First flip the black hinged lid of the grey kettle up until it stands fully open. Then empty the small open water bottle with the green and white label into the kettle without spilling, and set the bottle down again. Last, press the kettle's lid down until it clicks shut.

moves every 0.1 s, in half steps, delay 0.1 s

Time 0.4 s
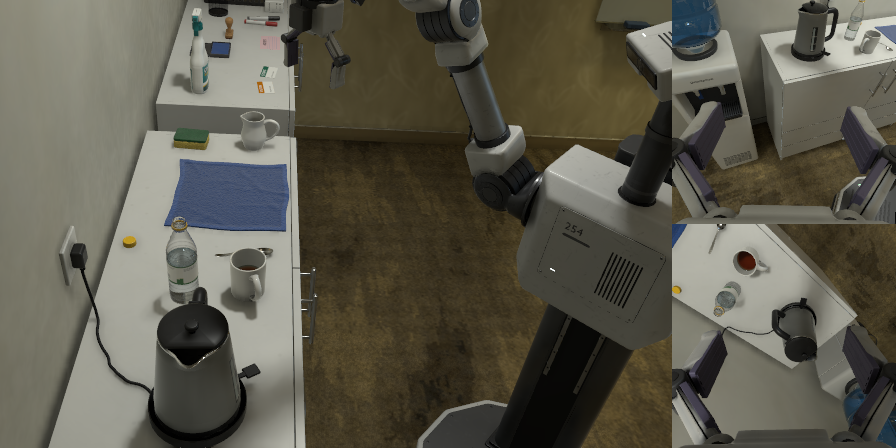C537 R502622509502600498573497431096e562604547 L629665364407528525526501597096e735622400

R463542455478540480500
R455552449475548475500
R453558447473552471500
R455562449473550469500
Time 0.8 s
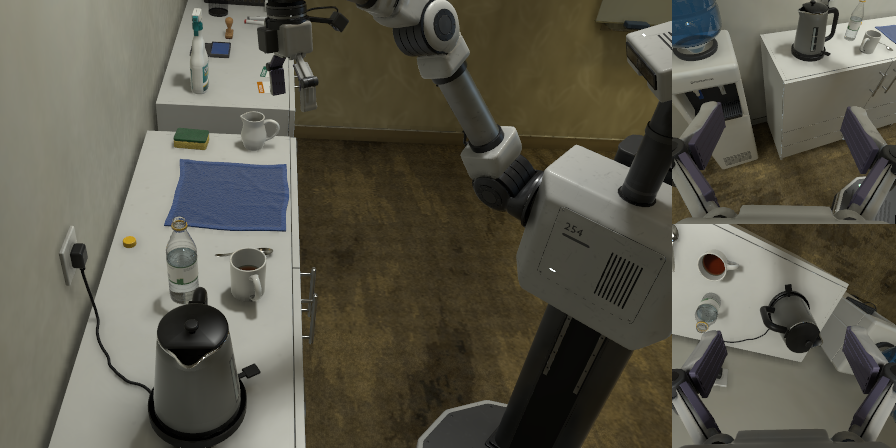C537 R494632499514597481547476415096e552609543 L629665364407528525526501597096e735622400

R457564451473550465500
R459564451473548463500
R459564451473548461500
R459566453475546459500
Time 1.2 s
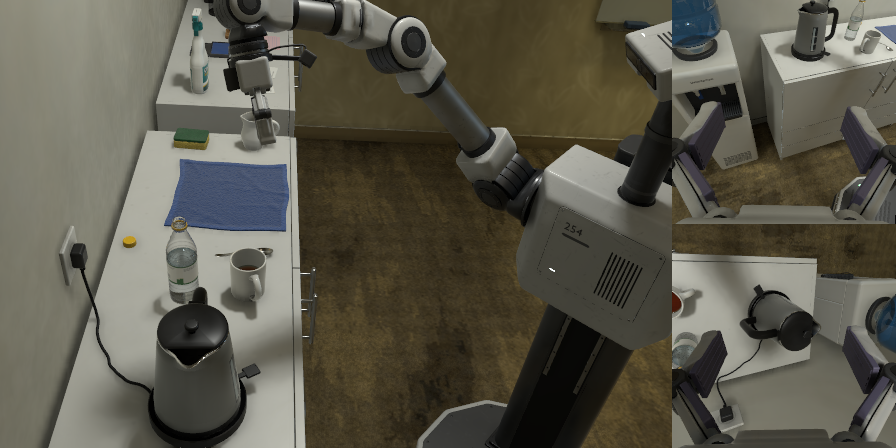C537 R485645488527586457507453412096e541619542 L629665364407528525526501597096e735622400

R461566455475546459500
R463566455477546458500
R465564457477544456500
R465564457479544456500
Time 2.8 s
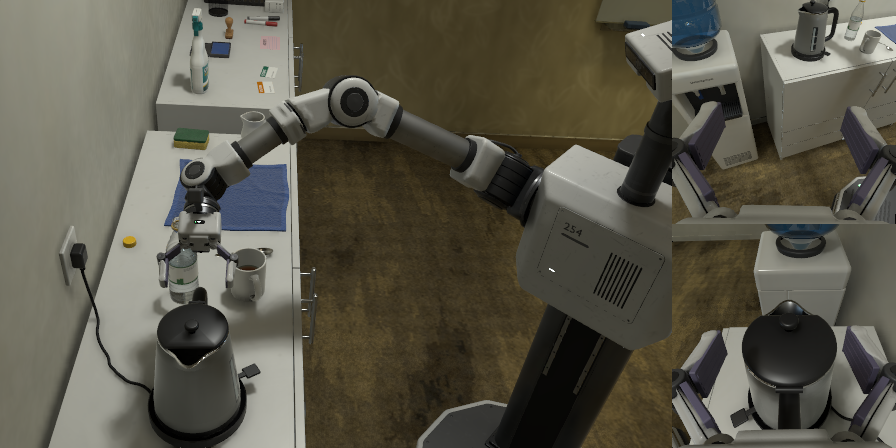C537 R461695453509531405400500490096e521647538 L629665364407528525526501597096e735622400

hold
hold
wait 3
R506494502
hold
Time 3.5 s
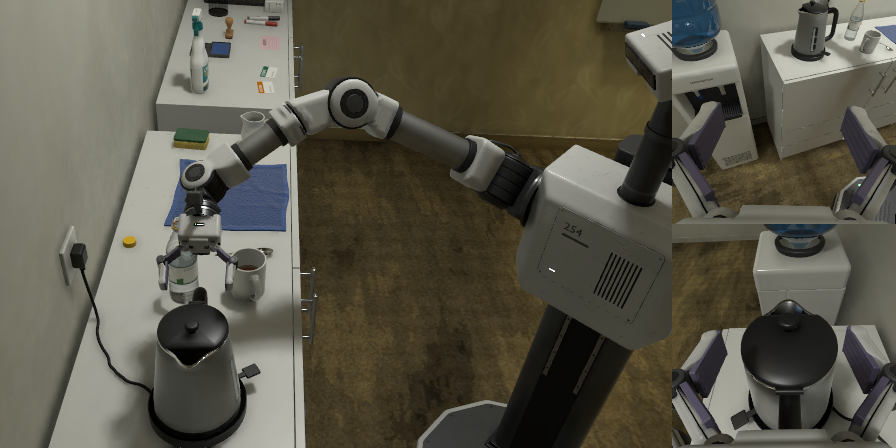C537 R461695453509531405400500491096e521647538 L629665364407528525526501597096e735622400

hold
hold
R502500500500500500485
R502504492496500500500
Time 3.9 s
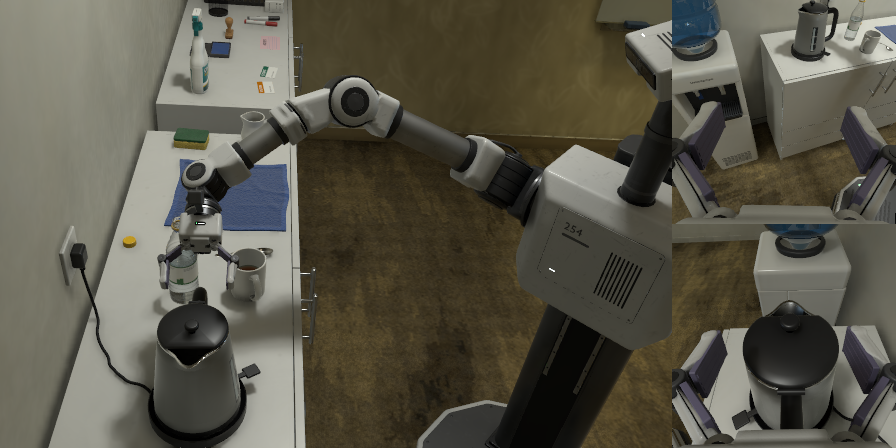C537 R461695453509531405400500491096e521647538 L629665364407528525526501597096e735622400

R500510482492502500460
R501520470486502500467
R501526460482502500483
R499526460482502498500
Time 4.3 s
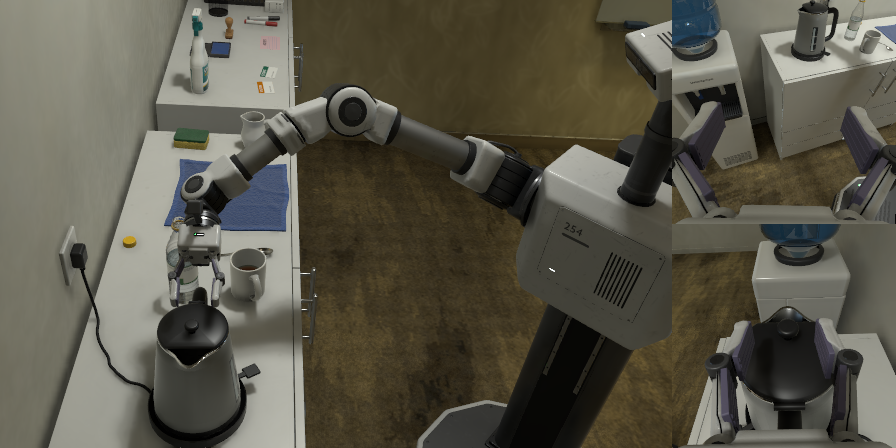C537 R461698448509524403400500491050e520649534 L629665364407528525526501597096e735622400

R501524466482500498500
R503518476486500500500
R502512484490502500500
L504498504
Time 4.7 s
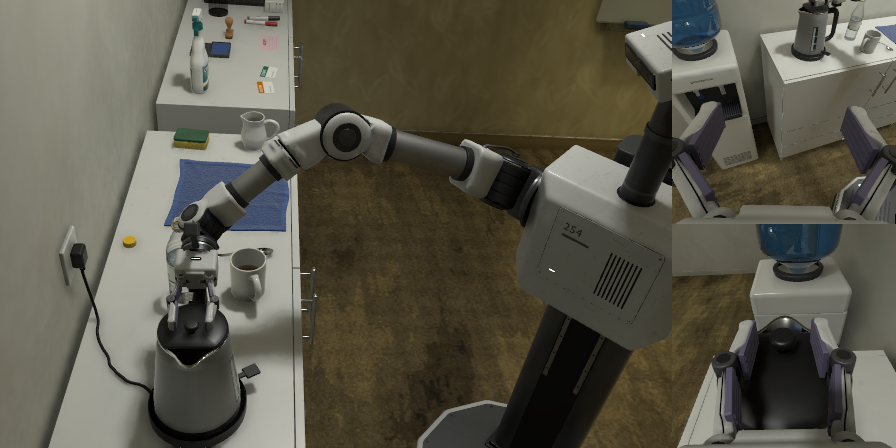C537 R461703441508513401400500491046e518656526 L629665364407528525526501597096e735622400

hold
R502502500500500500460
R502502500498500500460
R502500500498500500460
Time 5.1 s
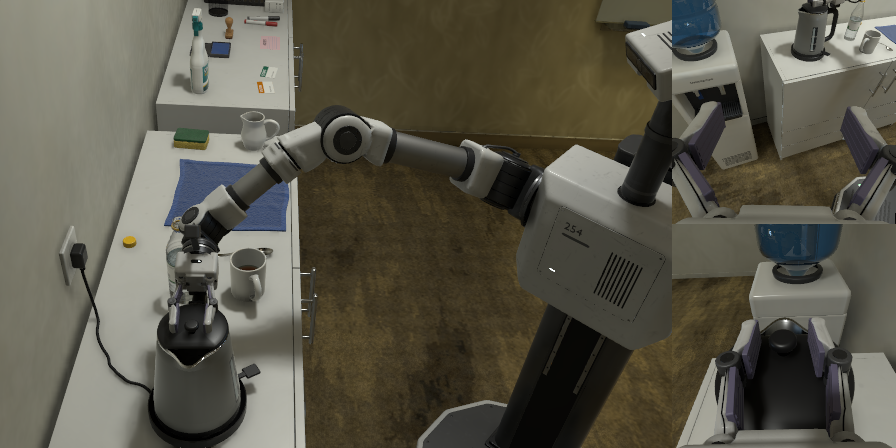C537 R461703441508513401400500492033e518657525 L629665364407528525526501597096e735622400

R502500500498500500477
hold
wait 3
R502502496
R502502492
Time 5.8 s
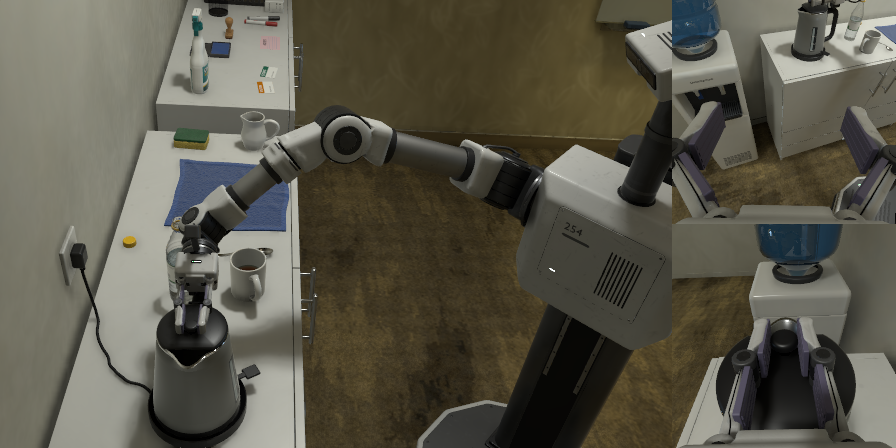C537 R461703440508513401400500492022e518657525 L629665364407528525526501597096e735622400

R504506490496500500500
R504508488494500500500
R502508492488500500500
R502508492484500500500
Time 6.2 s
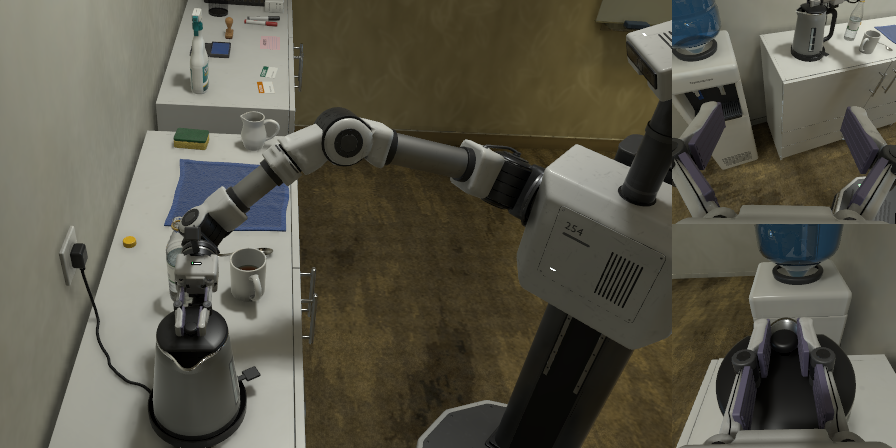C537 R461703439508513401400500492022e518658523 L629665364407528525526501597096e735622400

R502508492478500498500
R502508492472500497500
R502508492472500497500
hold
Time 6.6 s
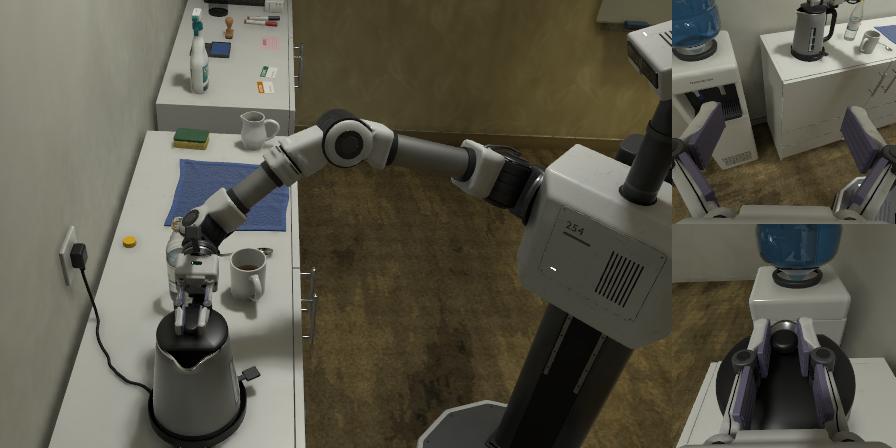C537 R461702440508508401400499492022e518659523 L630665365407528525526501597096e734622400

hold
R502502498496498498508
R502486508508498498500
R502468516508500500500
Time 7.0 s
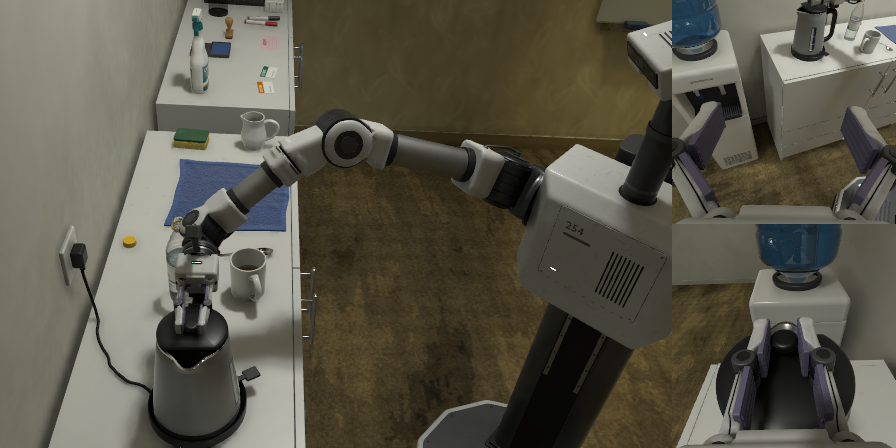C537 R461702439508509401400500492023e518659523 L629665364407528525526501597096e734622400

R503454528
R503452538 L510494508
R501454548 L506496506
R497464552
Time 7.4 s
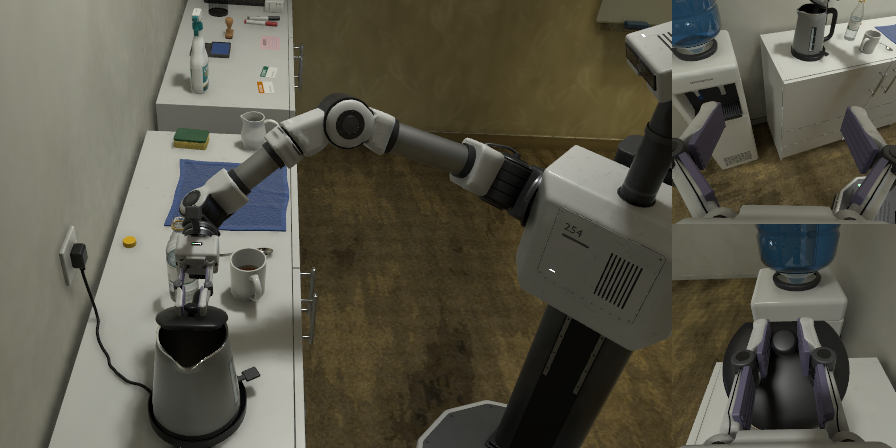C537 R461694445508512401400499492023e519652529 L630665364407528525526501597096e735622401

R497474554
R499484550 L502500500
R499490548
R499498542
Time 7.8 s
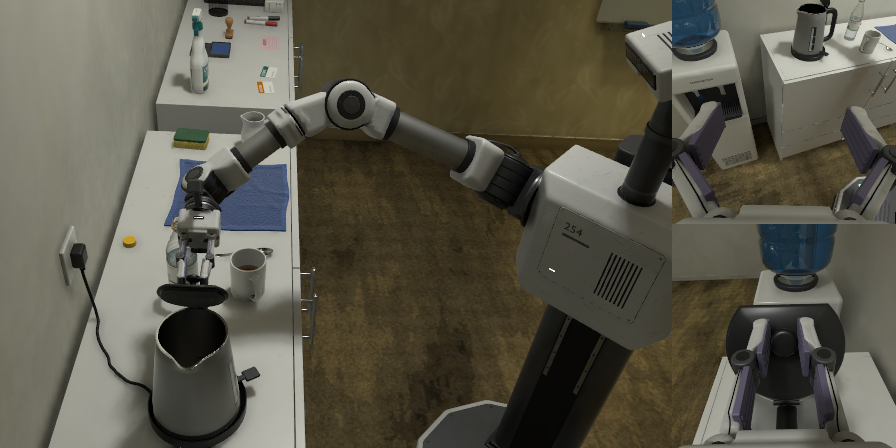C537 R460689455508512401400499492023e520649540 L629665364407528525526501597096e735622400

R499500532 L502498502
R500500518
R502500506502498500527
hold
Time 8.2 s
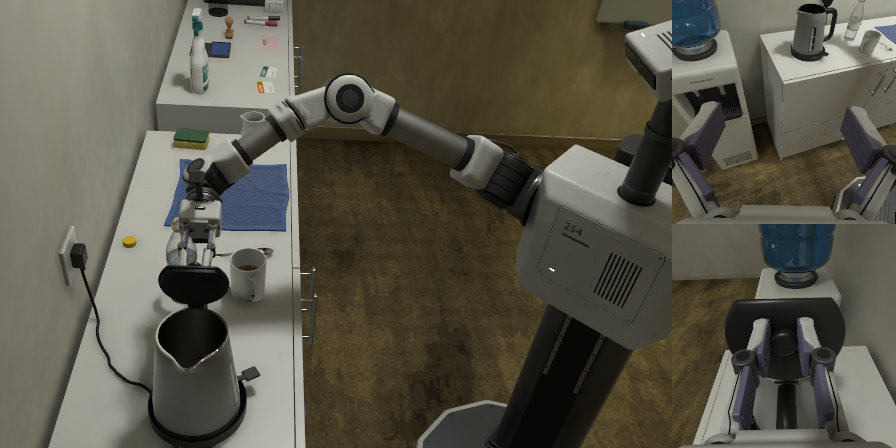C537 R459689461508512401400500492023e520650546 L629665364407528525526501597096e735622400

R502498502500500500500
hold
hold
hold
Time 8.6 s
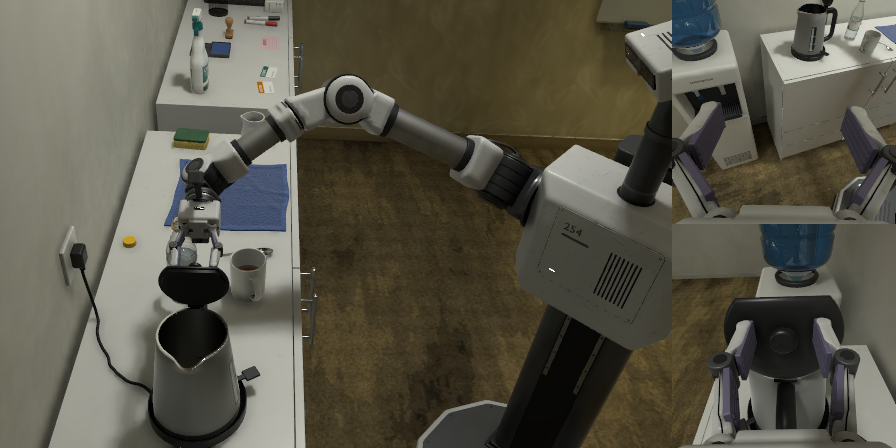C537 R459690461509513401400500491050e520650546 L629665364407528525526501597096e735622400

hold
R500496512
R495494526500502500508
R489490550498504500500
R483488570498504500516
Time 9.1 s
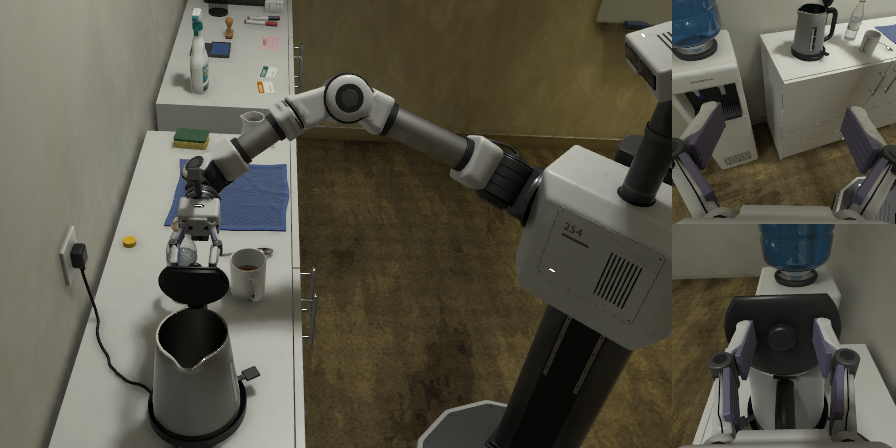C537 R458689463508513401400500492050e520650548 L629665364407528525526501597096e735622400

R474488589496506500500
R466490601496506500508
R464498605496508500500
R466506603496508500508
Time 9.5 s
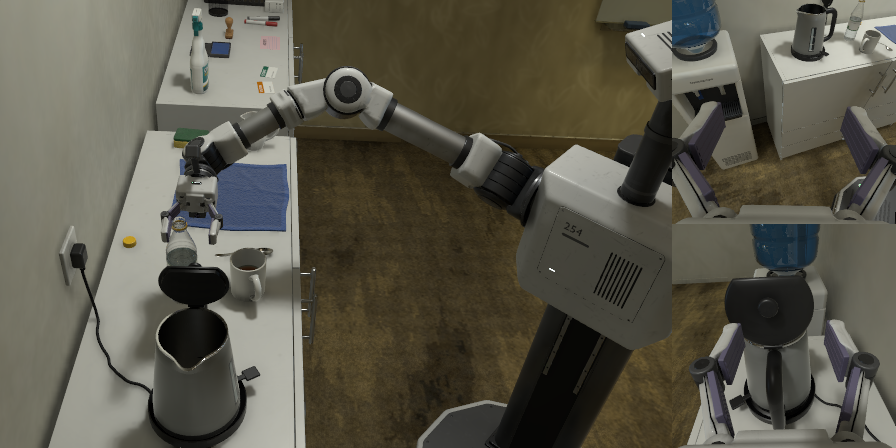C537 R453687480504510401400500496075e520654560 L629665364407528525526501597096e735622400

R468516601496508500500
R470526599496508500508
R474538597494508502500
R480546592494508502504
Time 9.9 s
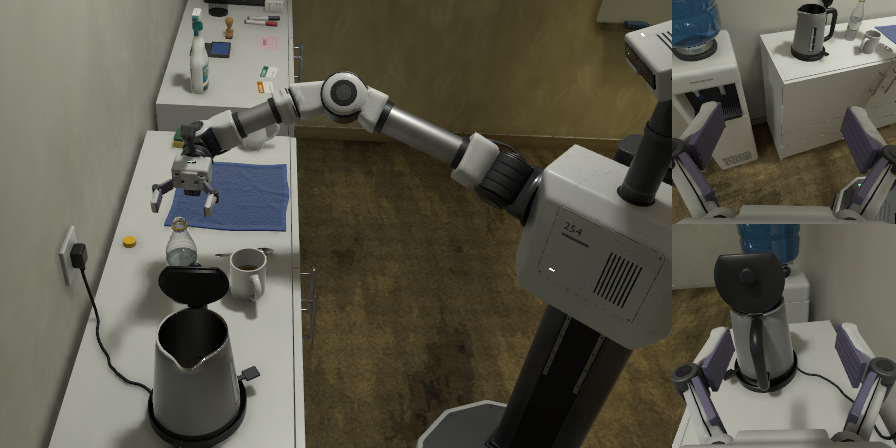C537 R445691501498508400400500502091e520662569 L629665364407528525526501597096e735622400

R484558586496508500500
R490568582496508500500
R497578570494508500500
R501586562494508502500
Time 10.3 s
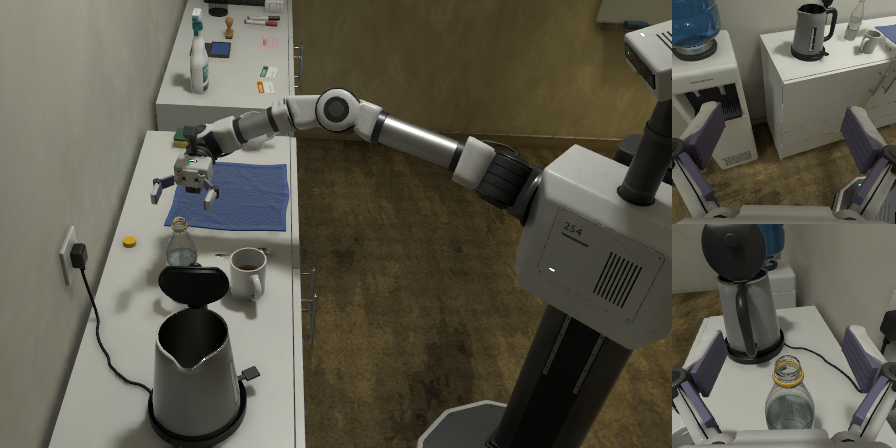C537 R441703520493504400400500507095e519673573 L629665364407528525526501597096e735622400

R507592548496508502500
R509594536496508502500
R512590520496506500500
R512576506496504500500
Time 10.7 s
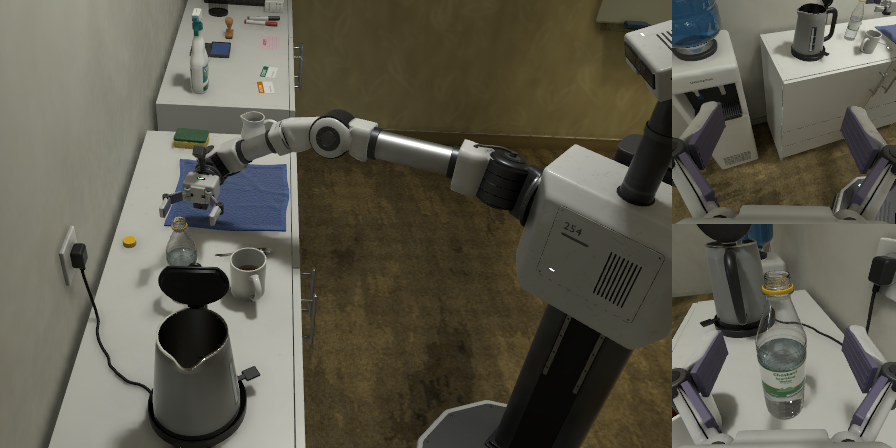C537 R441722531487500401401500513095e517687570 L629665364407528525526501597096e735622400

R510556496498504500500
R506534494
R506514496
hold
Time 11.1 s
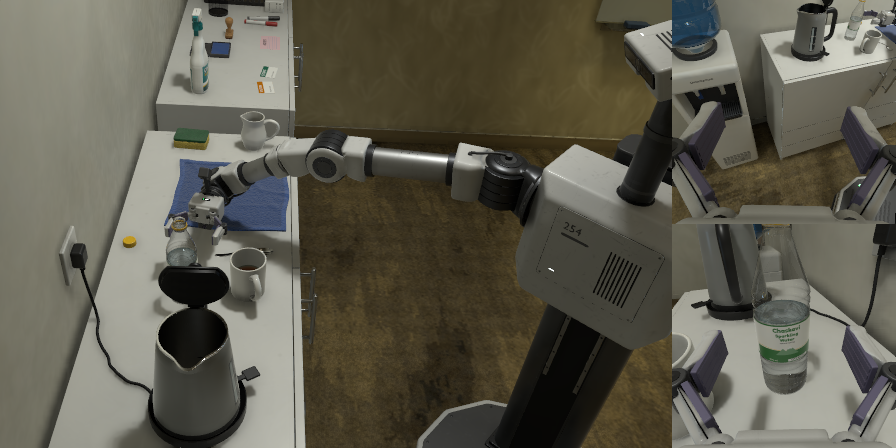C537 R442735531485498401401500515095e516697566 L629665364407528525526501597096e735622400

hold
hold
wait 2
R502496498
hold
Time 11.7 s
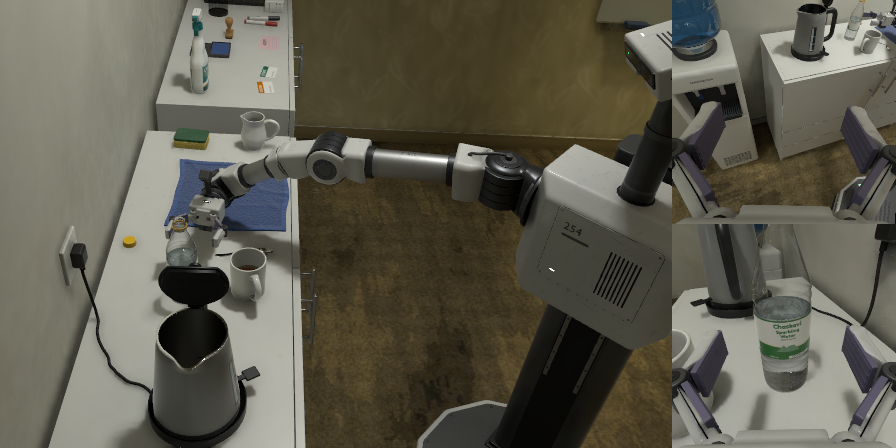C537 R442736531485498401401500515095e516697566 L629665364407528525526501597096e735622400

R504496498
hold
hold
hold
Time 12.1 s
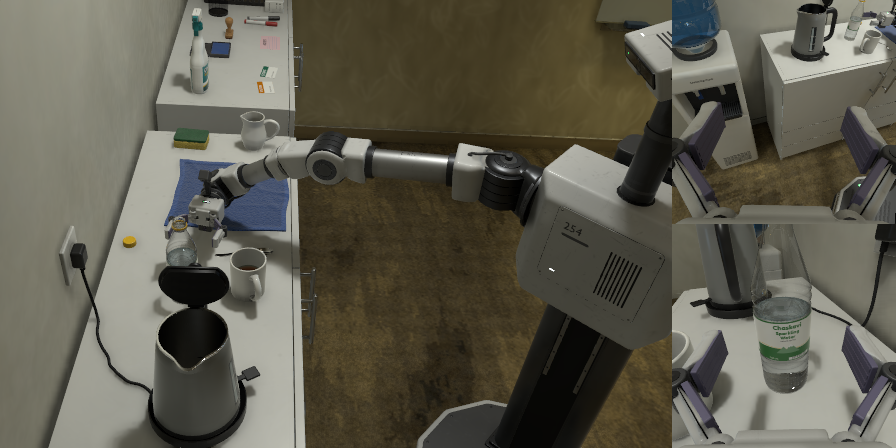C537 R442736531485498401401500515095e516697565 L629665364407528525526501597096e735622400

R502498486
R499500470
R497506452
R495510442
R495508438
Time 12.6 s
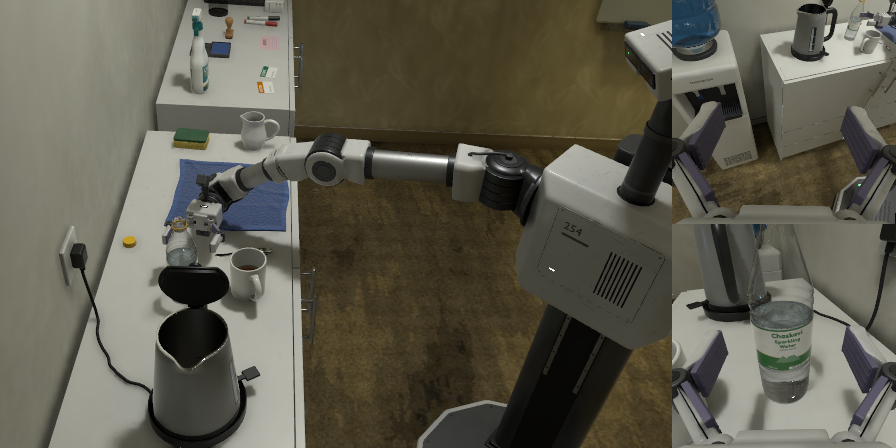C537 R441736525485498401401500515095e515697562 L629665364407528525526501597096e735622400

R495504446500498500500
R497500462
R501498476
R502496490
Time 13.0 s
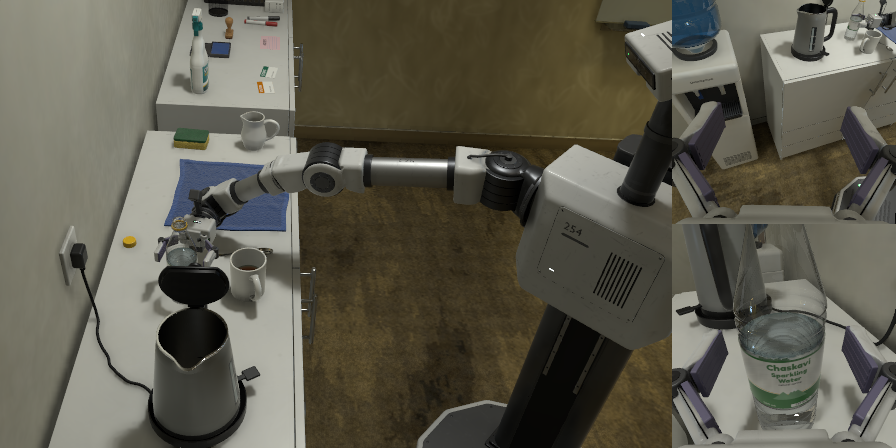C537 R440738514486498401401500514095e514699556 L629665364407528525526501597096e735622400

R504496496
hold
R504498500500500500460
hold
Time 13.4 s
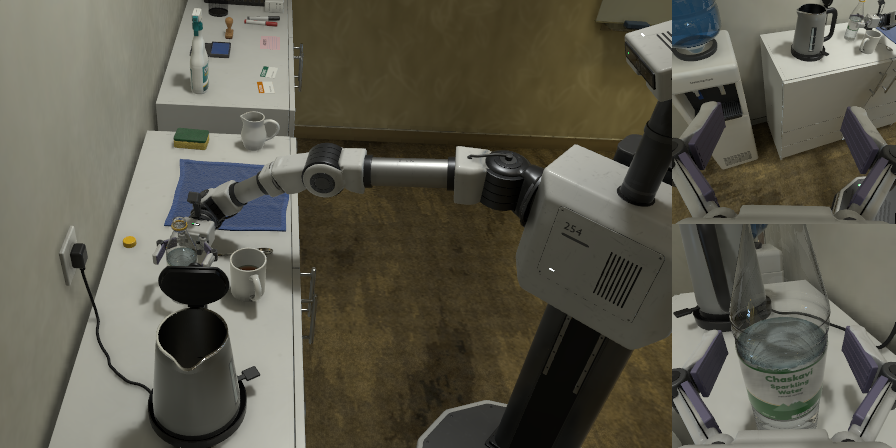C537 R439738513486498401401500514095e514698555 L629665364407528525526501597096e735622400

R504496500
hold
hold
hold
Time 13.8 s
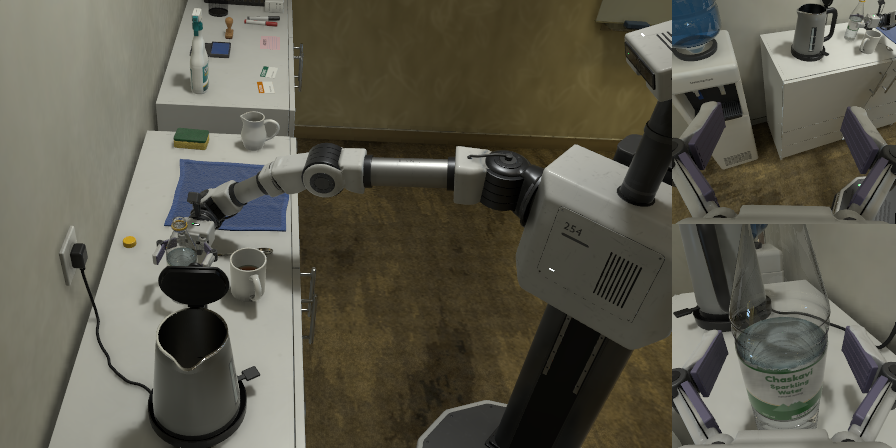C537 R439738513486498401401500514091e514698555 L629665364407528525526501597096e735622400

hold
hold
hold
hold
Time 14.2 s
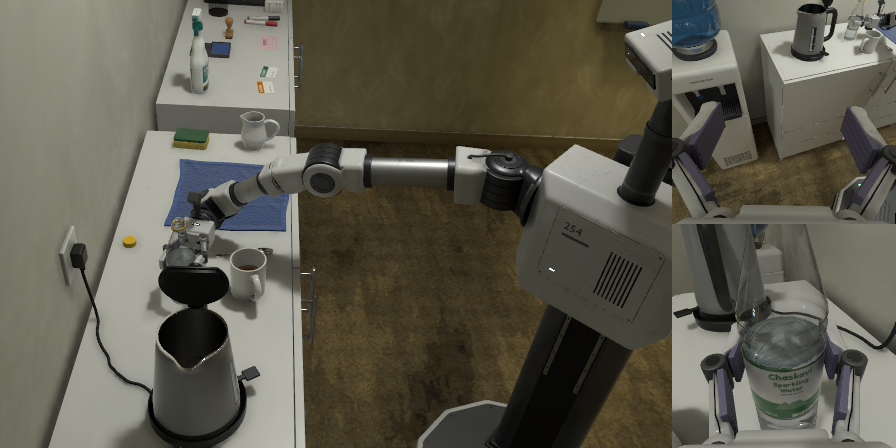C537 R439738513486498401401500514058e514698555 L629665364407528525526501597096e735622400

hold
R504498500500500500496
hold
hold
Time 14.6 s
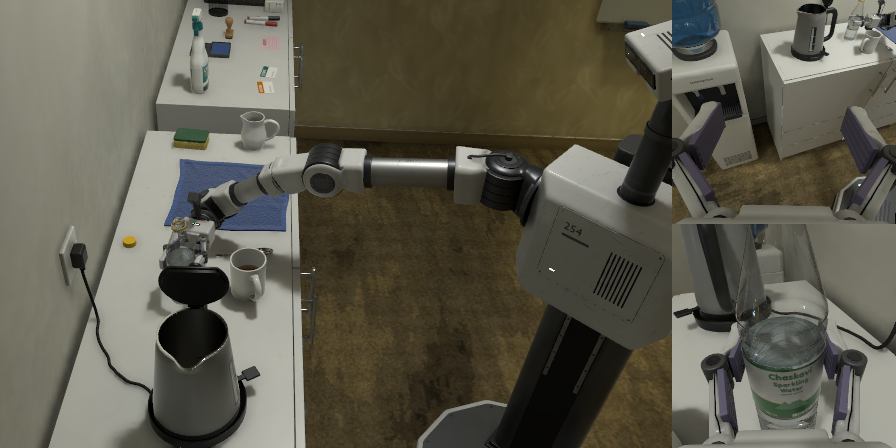C537 R440738513486498401401500514057e514698555 L629665364407528525526501597096e735622400

hold
hold
R504492500
R506480496
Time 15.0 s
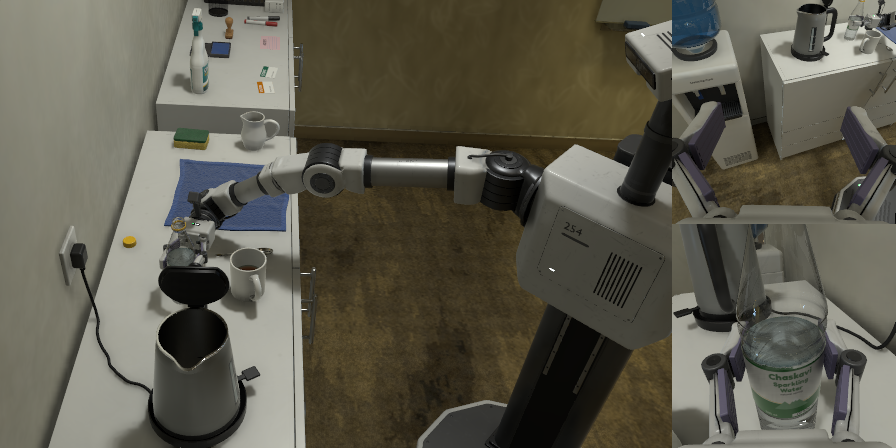C537 R440738513485498401401500515057e514698555 L629665364407528525526501597096e735622400

R508456490500500498500
R514434482500500496500
R525412473500498490500
R531400463500496484500
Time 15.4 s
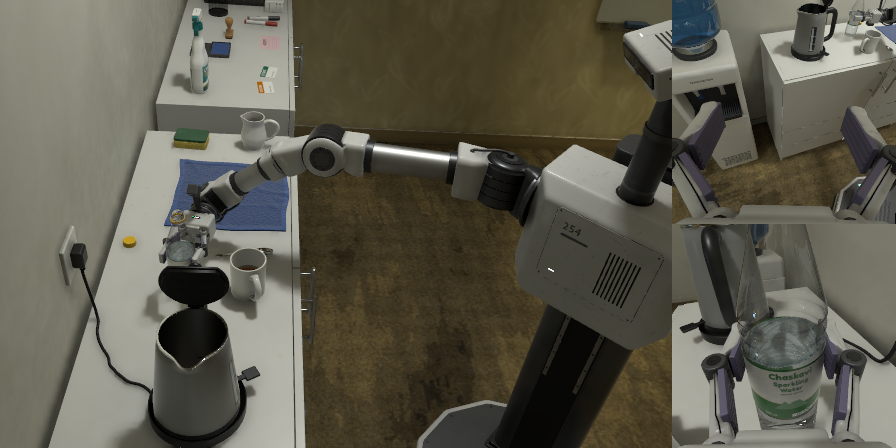C537 R441730510485499401401503515057e514687558 L629665364407528525526501597096e735622400

R535396455498494480500
R537394449498494478500
R539400445498496478500
R541400443500496478500
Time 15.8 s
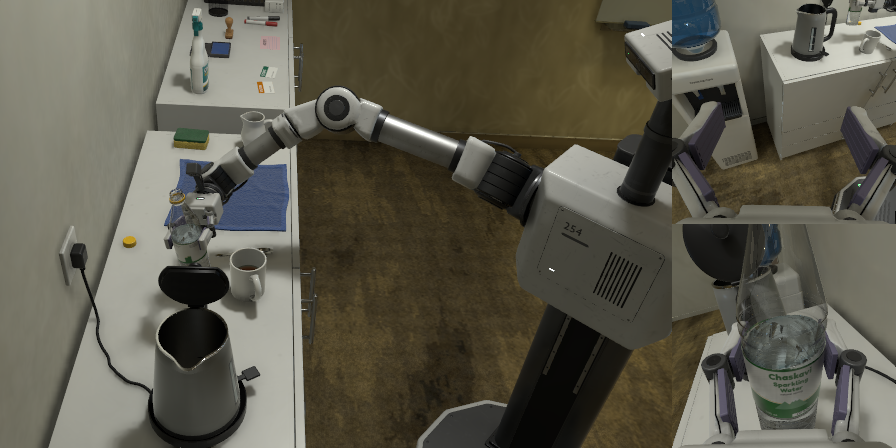C537 R447709500488500401402518512057e519670571 L629665364407528525526501597096e735622400

R545404441500496478500
R547406439498496478500
R549410435499496476500
R551414433499496476500
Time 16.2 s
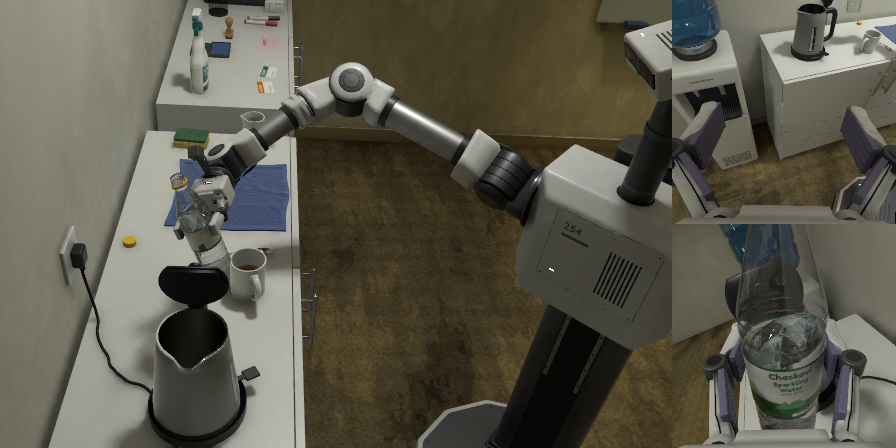C537 R456691487491502400406533509057e524661579 L629665364407528525526501597096e735622400

R553420431499496476500
R558428429499496476500
R562436425499496476500
R566448421499496476500
